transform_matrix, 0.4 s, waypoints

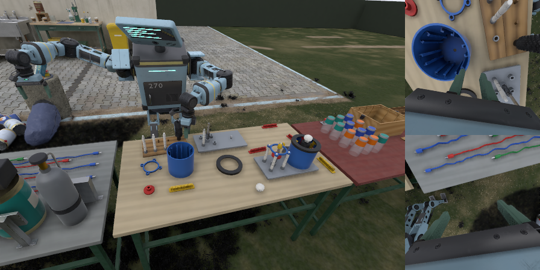R 223 -710 328, 0 0 -100, 0 -100 0, 110. L 545 94 193, 1 -4 -100, -91 42 -2, 34. Base. Camera 1403 -49 833, -78 21 -59, 23 97 4
right matrix: 1.000 0.001 0.000 0.223 0.001 -1.000 -0.002 -0.710 0.000 0.002 -1.000 0.328; gripper: 0.110
left matrix: -0.419 -0.908 0.007 0.545 -0.907 0.418 -0.037 0.094 0.031 -0.022 -0.999 0.193; gripper: 0.034
base: 0.000 0.000 0.000

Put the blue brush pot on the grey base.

right matrix: 1.000 0.001 0.002 0.223 0.001 -1.000 -0.001 -0.709 0.002 0.001 -1.000 0.329
left matrix: -0.493 -0.870 0.002 0.556 -0.870 0.492 -0.008 0.081 0.006 -0.006 -1.000 0.175
